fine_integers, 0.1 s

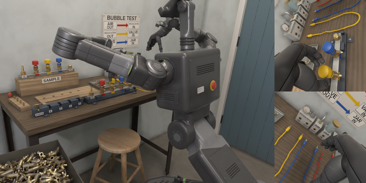R 452 -222 235, 0 0 -100, 100 0 0, 96, tips 15 -12 123, 21 106 124, 4 106 125, -13 107 122, -28 104 102. L 443 121 110, 0 1 -100, -54 84 1, 36, tips 16 -22 125, 24 -73 126, 6 -73 125, -10 -40 66, -21 -39 60. Base. Camera -509 857 479, 67 -66 -35, -69 -73 6
45196,-22245,23496,-22206,-22197,20,9600,1493,-1202,12307,2112,10563,12425,394,10632,12533,-1255,10667,12163,-2815,10435,10223,44299,12135,11008,8869,-30119,-103,3590,1590,-2181,12490,2361,-7266,12558,635,-7276,12524,-968,-3983,6568,-2140,-3884,5967,0,0,0

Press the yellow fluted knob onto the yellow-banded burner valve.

45273,-22272,23409,-22193,-22183,17,9600,1492,-1200,12307,2112,10562,12425,393,10631,12533,-1256,10666,12164,-2815,10434,10224,44288,12198,10099,8861,-30105,-122,3689,1483,-2079,12489,2357,-7261,12560,631,-7312,12521,-971,-3989,6572,-2121,-3878,5970,19,6,0
